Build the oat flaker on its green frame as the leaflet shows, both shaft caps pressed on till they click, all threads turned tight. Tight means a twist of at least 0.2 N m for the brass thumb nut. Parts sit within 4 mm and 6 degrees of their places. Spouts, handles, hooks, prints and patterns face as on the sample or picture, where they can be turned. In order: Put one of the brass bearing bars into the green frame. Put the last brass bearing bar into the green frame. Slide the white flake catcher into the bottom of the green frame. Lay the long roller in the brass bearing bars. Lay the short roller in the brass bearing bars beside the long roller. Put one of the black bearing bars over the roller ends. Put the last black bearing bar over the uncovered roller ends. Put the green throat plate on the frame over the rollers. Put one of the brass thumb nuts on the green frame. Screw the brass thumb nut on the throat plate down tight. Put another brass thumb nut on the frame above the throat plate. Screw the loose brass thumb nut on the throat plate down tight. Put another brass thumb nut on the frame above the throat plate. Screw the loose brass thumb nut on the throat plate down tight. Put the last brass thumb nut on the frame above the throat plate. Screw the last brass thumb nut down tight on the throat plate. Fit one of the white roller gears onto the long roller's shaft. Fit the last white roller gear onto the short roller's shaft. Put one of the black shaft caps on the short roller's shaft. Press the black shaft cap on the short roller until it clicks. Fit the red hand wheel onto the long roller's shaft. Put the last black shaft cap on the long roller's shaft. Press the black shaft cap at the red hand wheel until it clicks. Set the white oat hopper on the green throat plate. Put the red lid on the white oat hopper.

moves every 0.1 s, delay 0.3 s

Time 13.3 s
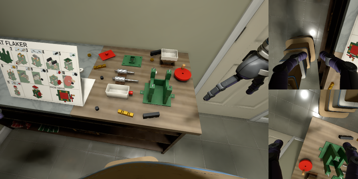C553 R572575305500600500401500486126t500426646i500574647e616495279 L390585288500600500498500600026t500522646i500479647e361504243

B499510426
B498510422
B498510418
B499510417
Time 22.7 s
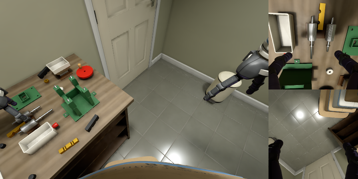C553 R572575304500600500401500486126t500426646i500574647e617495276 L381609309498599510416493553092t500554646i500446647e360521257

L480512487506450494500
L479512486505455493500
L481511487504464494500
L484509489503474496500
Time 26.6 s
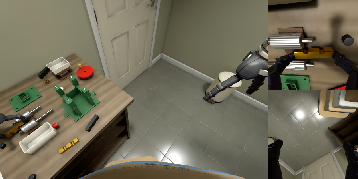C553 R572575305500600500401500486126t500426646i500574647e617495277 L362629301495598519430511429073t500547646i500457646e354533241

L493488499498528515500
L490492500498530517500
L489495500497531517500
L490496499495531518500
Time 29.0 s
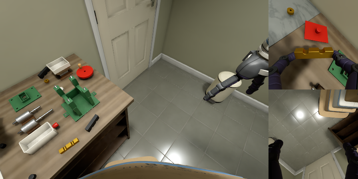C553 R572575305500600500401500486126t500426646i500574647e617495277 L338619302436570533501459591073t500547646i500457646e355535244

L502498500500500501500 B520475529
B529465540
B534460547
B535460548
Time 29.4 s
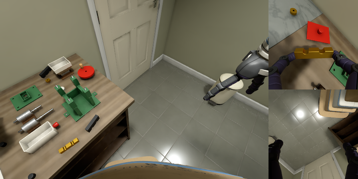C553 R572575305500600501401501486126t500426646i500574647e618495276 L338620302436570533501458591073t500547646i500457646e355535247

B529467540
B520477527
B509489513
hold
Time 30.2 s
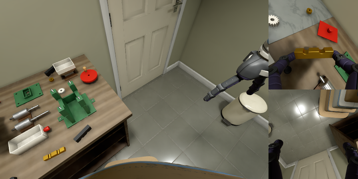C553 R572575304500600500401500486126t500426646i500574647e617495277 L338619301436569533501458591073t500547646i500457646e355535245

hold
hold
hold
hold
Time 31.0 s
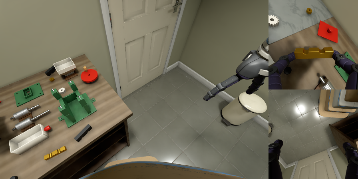C553 R572575305500600500401500486126t500426646i500574647e617495277 L338619302436569533502459591073t500547646i500457646e355535245

L495516499485515515500e505514513
L495517499484516516500e506515513
L495516499484515516500e507515514
L496514498487511512500e506513511
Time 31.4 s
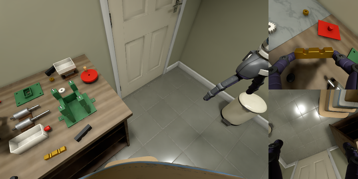C553 R572575305500600500401500486126t500426646i500574647e617495277 L336624302432565533518472594073t500547646i500457646e356537247

L497511499491507508500e504509509
L499505499496504504500
L500500499
hold
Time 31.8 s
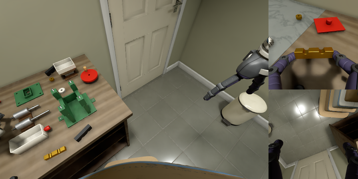C553 R572575305500600500401500486126t500426646i500574647e617495277 L333632302425557533540498592073t500547646i500457646e359544253

L501498499500500500500
hold
hold
L501503498499499499500
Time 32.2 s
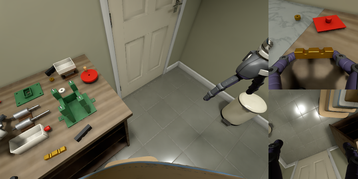C553 R572575305500600500401500486126t500426646i500574647e617495277 L333633302425557534541500591073t500547646i500457646e359545253

L501508498498499498500
L501509498498499498500
L500506499
hold
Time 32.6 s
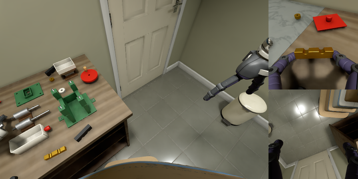C553 R572575305500600500401500486126t500426646i500574647e617495277 L333634302425558533540500592073t500547646i500457646e359545254

hold
hold
L500500499t500472496i500540490
Lt500490500i500514499
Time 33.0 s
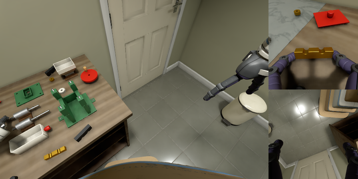C553 R572575305500600500401500486126t500426646i500574647e617495277 L333636302426559532540501592073t500546646i500457646e360546255

Lt500501500i500499500
Lt500503500i500497500
Lt500505500i500496500
Lt500508500i500493500
Lt500508500i500492500
L501500499t500507500i500492500
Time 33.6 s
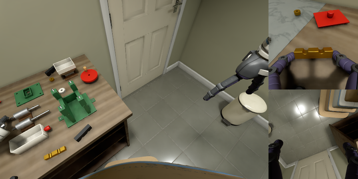C553 R572575305500600500401500486126t500426646i500574647e617495277 L333636302426559532540501592077t500548646i500454646e360546255

hold
hold
hold
Lt500499500i500501500
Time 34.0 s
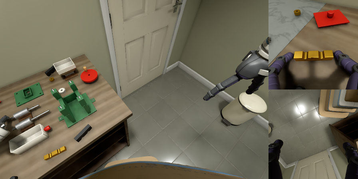C553 R572575305500600500401500486126t500426646i500574647e617495277 L333636302426559532540501592091t500554646i500447647e360546255

Lt500492501i500509501
Lt500484500i500519500
Lt500477499i500530498
L500499498i500527497
L504491496t500486499i500516499
L508482495t500494500i500504500
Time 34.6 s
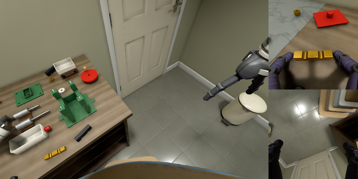C553 R572575305500600500401500486126t500426646i500574647e617495277 L333636302426559532540500592077t500548646i500454647e359546255

L510477495t500501500i500495500
L510478495
L506486497
Lt500505500i500497500
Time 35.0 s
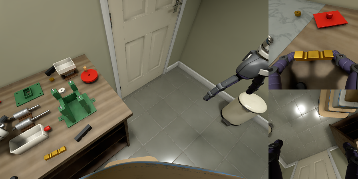C553 R572575305500600500401500486126t500426646i500574647e617495277 L335633301426559532540501592075t500547646i500455647e359545253

Li500497500
hold
hold
hold
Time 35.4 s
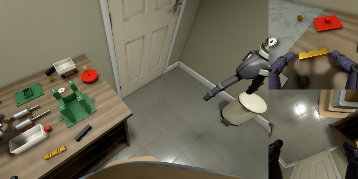C553 R572575305500600500401500486126t500426646i500574647e617495277 L337628300426559532540501592081t500549646i500451647e358545252

L500497499502497496500t500486500i500510500
L500495500505493491500
L499493500509489486500i500510500
L499492500510485482500i500511499
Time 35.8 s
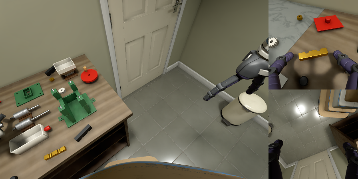C553 R572575305500600500401500486126t500426646i500574647e617495277 L337628300426560531538500592083t500549646i500450647e358545252

L498492500512481478500t500496500i500512500
L498492500511479477500t500489500i500512500
L498492500510478477500t500488500i500512500
L498493501509477478500t500488500i500511500
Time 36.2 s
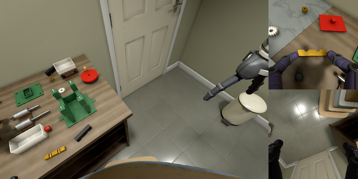C553 R572575305500600500401500486126t500426646i500574647e617495277 L337626300435571527520483596059t500538646i500462647e356541247

L497494501508475479500t500496499i500508498
L497494501506474479500t500486495i500522492
L497494501504474480500t500493498i500509497
L496495501503473480500t500485495i500519493
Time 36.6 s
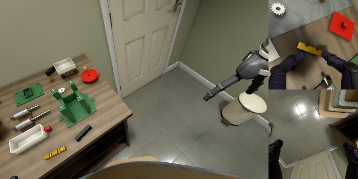C553 R572575305500600500401500486126t500426646i500574647e617495277 L336624301456588518474468591031t500524646i500477647e354537241

L496495501501472481500t500505503i500491505
L496496502500473482500i500489505
L495497502498474484500
L495497502497477486500i500494501e512498536
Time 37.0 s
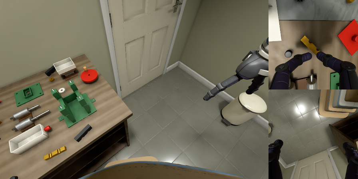C553 R572575305500600500401500486126t500426646i500574647e617495277 L334623301478597509433479572004t500513643i500492642e355536245

L497497501497482490500e513497532
L497496501498488494500
L499498499499494497500
hold
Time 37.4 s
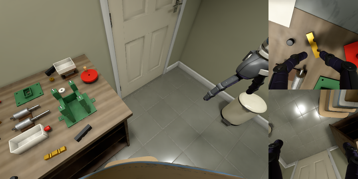C553 R572575305500600500401500486126t500426646i500574647e617495276 L333622302497600501411497546025t500522646i500480647e360536257

hold
hold
L500507498500492500500
L500516497500485500500
L500522498500484500500
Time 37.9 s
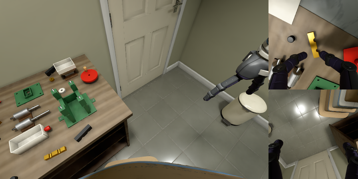C553 R572575304500600500401500486126t500426646i500574647e617495277 L332622302500600500409500541026t500522646i500479646e361536261

L500523497500487501500
L501519498500492501500
L501514498
L501507499
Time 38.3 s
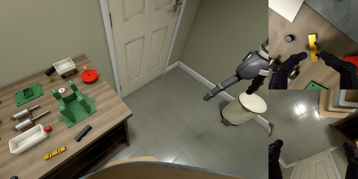C553 R572575305500600500401500486126t500426646i500574647e617495277 L332628302500600500403500526026t500522646i500479646e363540262

hold
hold
hold
hold
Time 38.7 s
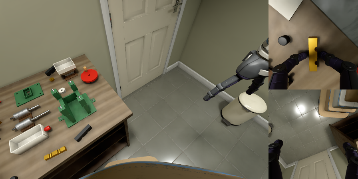C553 R572575304500600500401500486126t500426646i500574647e617495277 L331635302500600500402500519026t500522646i500479646e364544264

Lt500494500i500504500
hold
Lt500494500i500504500
Lt500494500i500505500
Lt500494500
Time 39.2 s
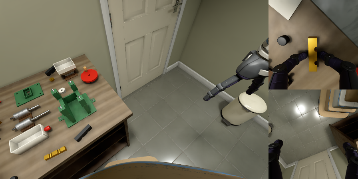C553 R572575304500600500401500486126t500426646i500574647e617495277 L331635302500600500402500519021t500519646i500481646e364544264

Lt500494497i500508497
Lt500483491i500525488
Lt500473484i500539475
L502496499t500471482i500542472
L503487499500501500500t500471483i500542472
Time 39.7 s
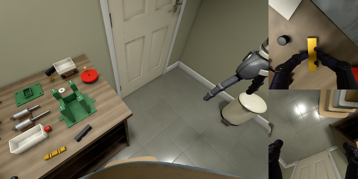C553 R572575304500600500401500486126t500426646i500574647e617495277 L331635302500600500402500519014t500514646i500484647e364544264

L506478499500504500500
L519473503500512500500
L534470507500520500500e490478484
L546470511500528500500e494475489
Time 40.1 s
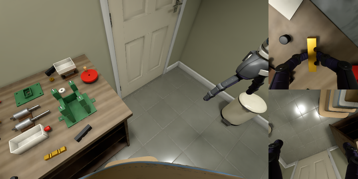C553 R572575304500600500401500486126t500426646i500574647e617495276 L332633302500600500402500520011t500512645i500484646e364543263

Re498500502 L552473511500534500500e498475498
Re498500502 L552476511500537499500e503475506
L550478511499538499500e505479510
L548478511499539499500e508480514
